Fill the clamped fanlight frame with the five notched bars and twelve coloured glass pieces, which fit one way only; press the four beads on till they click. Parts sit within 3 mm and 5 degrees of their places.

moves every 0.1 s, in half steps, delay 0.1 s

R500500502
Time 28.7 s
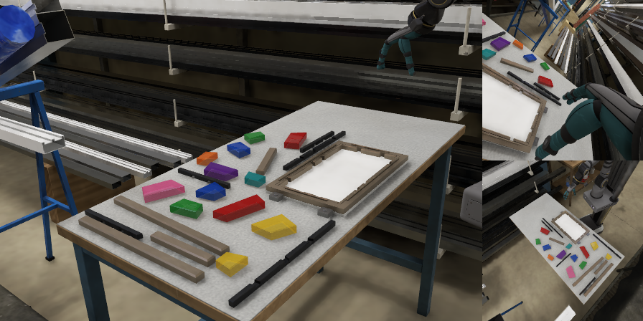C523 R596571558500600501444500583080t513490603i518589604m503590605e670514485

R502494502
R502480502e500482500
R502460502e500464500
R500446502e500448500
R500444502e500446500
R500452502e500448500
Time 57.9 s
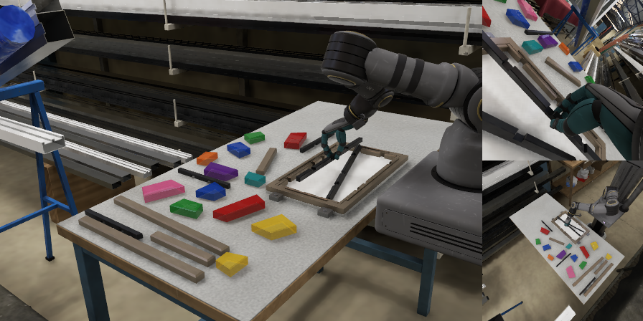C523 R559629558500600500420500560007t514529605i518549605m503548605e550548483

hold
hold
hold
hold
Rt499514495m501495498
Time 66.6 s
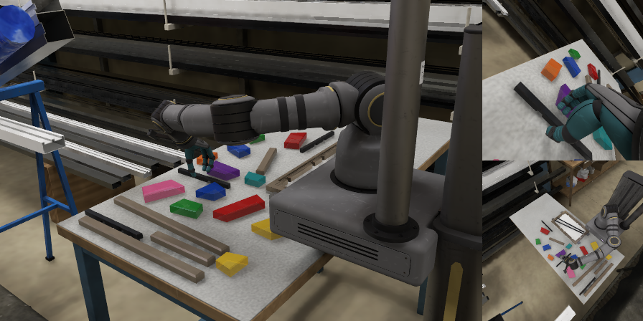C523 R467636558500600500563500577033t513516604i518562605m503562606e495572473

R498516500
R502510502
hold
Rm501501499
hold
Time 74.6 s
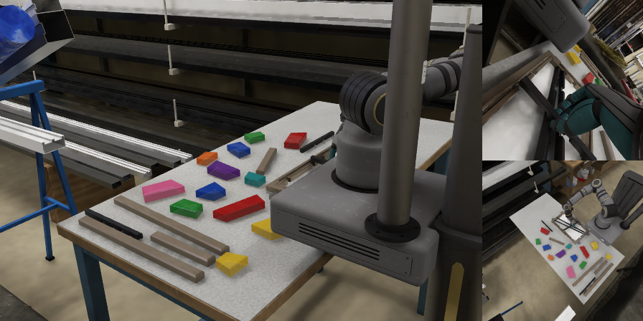C523 R562633547498600503428500431006t513528604i518548605m503547606e620560505

R498538500
R497500504500500500500
hold
R497500504
hold
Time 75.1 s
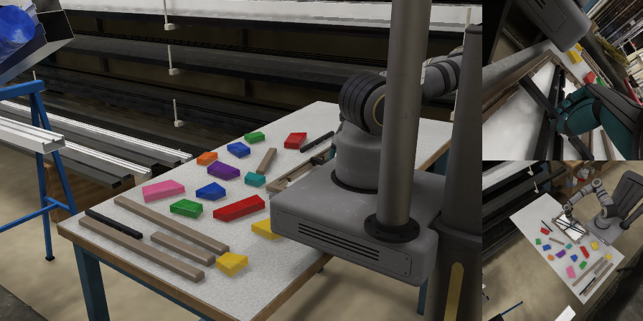C523 R562633548499600505428502431006t514528604i519548605m503548606e619559505

hold
R500490502
R500478502
R500464502
R498456500
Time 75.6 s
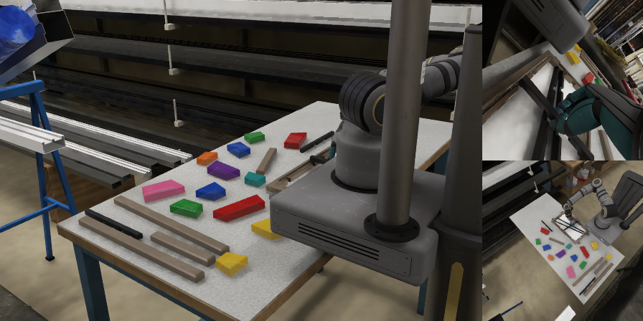C523 R562631548498600504428502431007t513528604i519548605m503548606e620558505

R498464500
R498474502
hold
hold
hold
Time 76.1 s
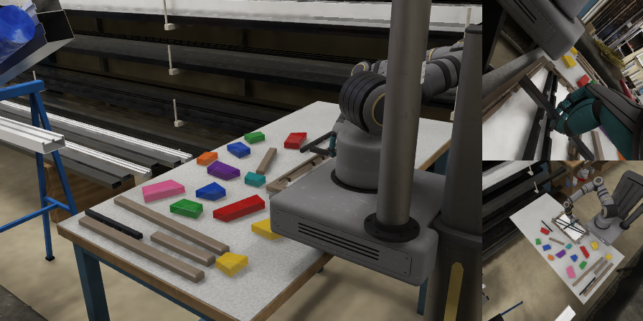C523 R562625548498600504428501431007t513528604i519548605m503548606e620555503

hold
R500524500499502504500
R500544498501504506500e507530497
R500552498500508508500e509540494
R498542498500508508500
R498532500501506506500
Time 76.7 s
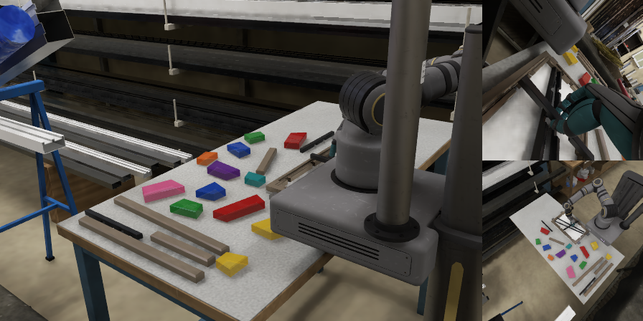C523 R562631548494600504426499433007t513528604i519548605m503548606e620559503

R498524500
R498526500
R496532499
R496536499
R496538501
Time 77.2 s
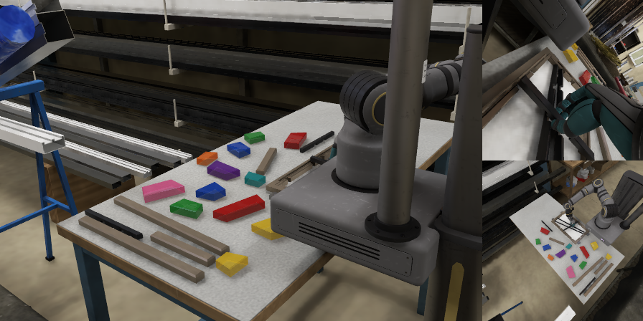C523 R562633548493600506424499435006t512529604i519548605m503548606e621561502

R497500504500500500500
hold
R497500504
hold
hold
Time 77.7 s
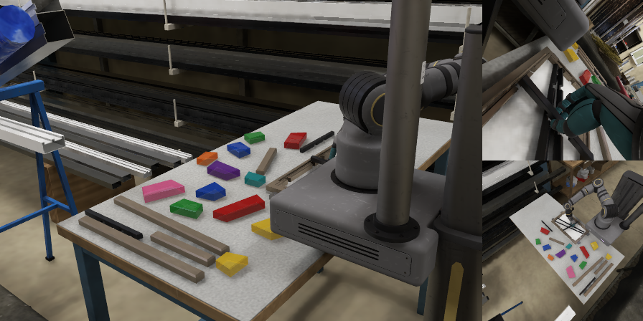C523 R562633548494600506424500435006t513529604i519548605m503548606e621560502

R500486502
R500470502
R500448502
R498436500
R498440500
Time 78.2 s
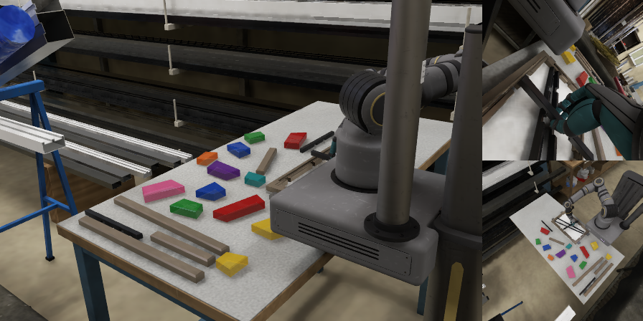C523 R562627548493600506424499435007t513528604i519548605m503548606e621558501

R498456500
R500476502
Re502506498
hold
hold
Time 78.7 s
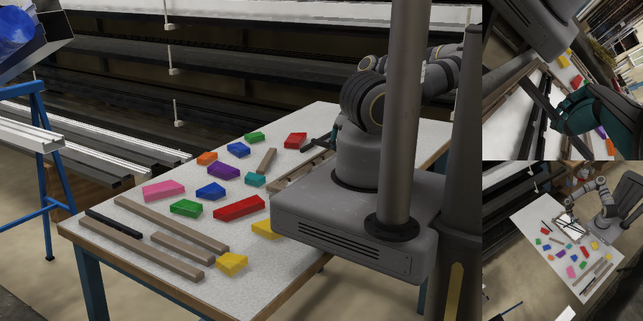C523 R562620548493600506424499435007t513528604i519548605m503548606e621554499

Rt500515495i499491497m500494497
hold
hold
R498542500500500502500
R496580497500502502500
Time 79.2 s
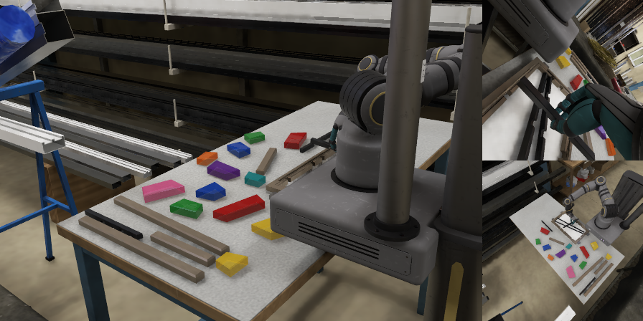C523 R562620548493600506424499435007t512528604i519547605m503548606e621555499

R496588497497502504500
R496562497
R496536499500502502500
R498524500
R500522500
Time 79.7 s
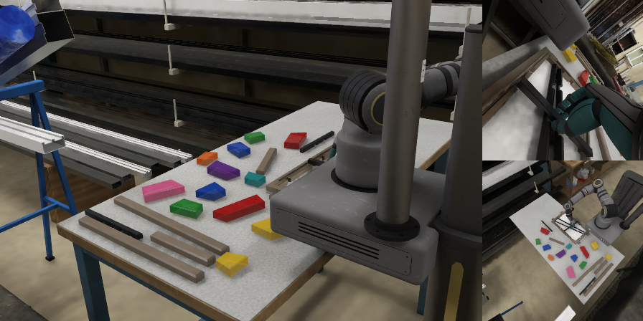C523 R562633548491599505424497436006t510528604i519547605m503549606e621561502

R500526500
R500528500
R500526500
Rt504511497m501494498
R498502502t502505498i499495498m501498499
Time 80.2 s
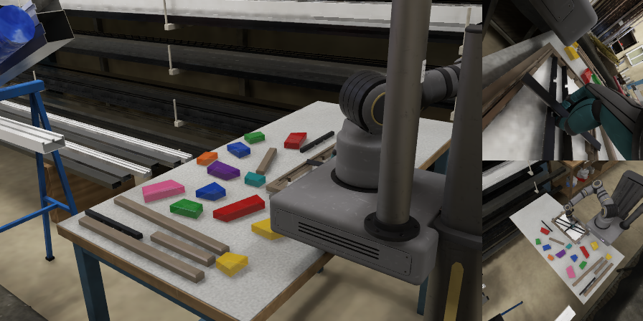C523 R562638547491599505423496436000t511536602i518543604m503543604e621563502

hold
Rt501506498m500498499
hold
R498500500t501505499i500496499
R498502500t500501500i500499500m500499500
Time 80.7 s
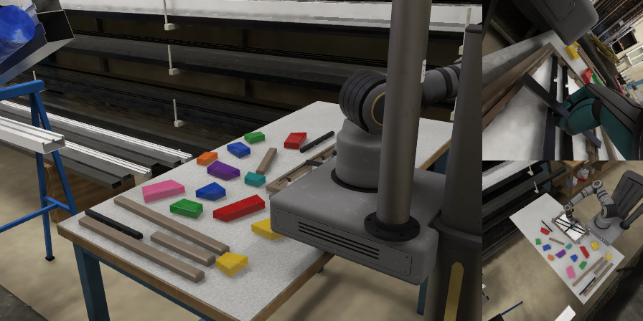C523 R562638547491599505423497436000t511536602i518542604m504543604e621563502

R498500502t500499500i500501500m500501500
R498488502m500502500
R498474502t500498500i500502500m500503500
R492458499t500497500i500503500m500503500e501484492
R483452495t501493500i500507500m500508500e501484492
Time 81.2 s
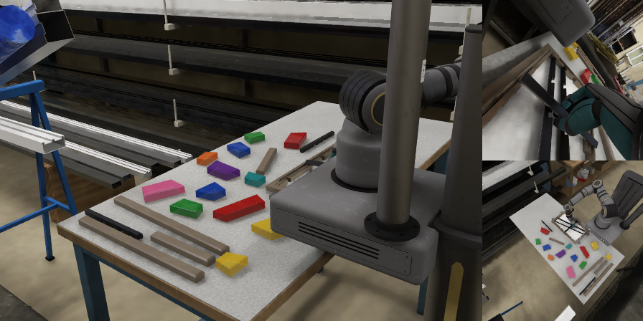C523 R561634547491599505423497436000t511533603i518545604m504546604e621561502

R456460486498498500500t501486501i500514501m500516501
R427474476498496500500t501484501i500516501m500520500
R393490465498494498500t501486501m500514500
R372496457t501493501m500505501
R358498453498496498500t501498501m500499501e458498573
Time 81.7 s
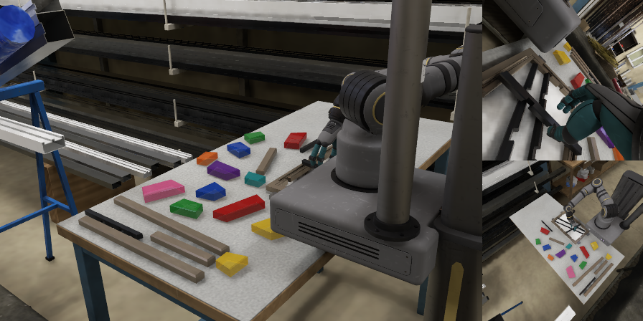C523 R548629543492600505425497434035t512516604i518562605m504566604e620559505

R355498450498494498500i500501500
R353498450
R353498450498494500500
R353498450498496500500
R352498452498494498500e390500587
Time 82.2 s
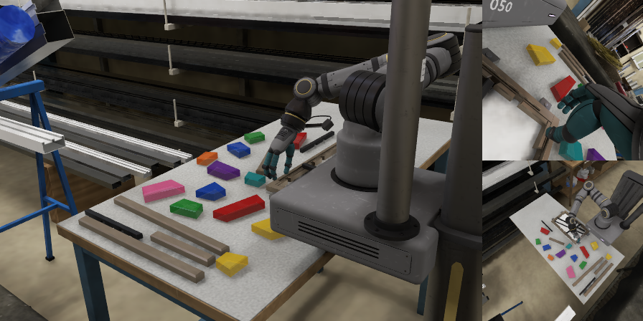C523 R517629532494600503427498431036t513515605i518563605m504564605e607557522

R352500452498494498500e373500580
R353500450e363504568
R353500450498496500500
R353498450500496500500
R353498450500494498500
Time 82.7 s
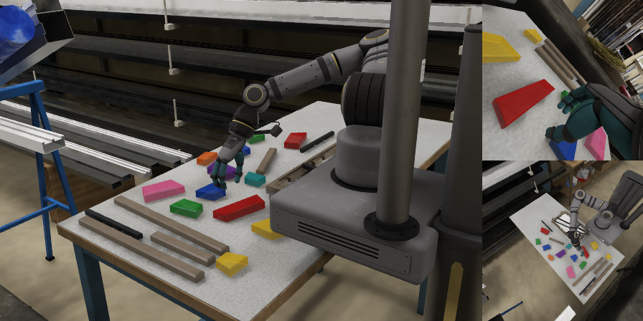C523 R486628522496600501430498428036t513515605i518563605m504564605e580556539

R352498452500494498500
R352500452498494498500
R352500452e355530483
R353500450500496500500
R353498450500496500500
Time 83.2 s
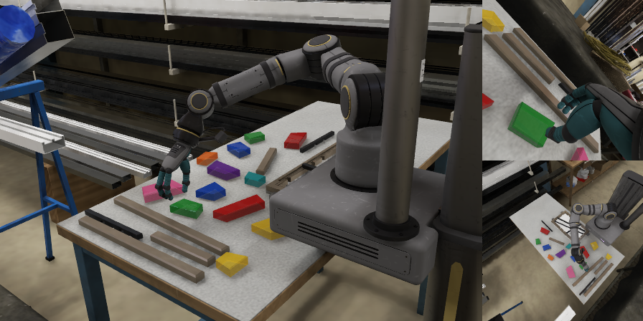C523 R451628510498600500434499425036t513515605i518563605m504564605e541560540

R356498452500494500500
R362500456500494500500
R383506462500496500500
R410512469500498500500
R446520482
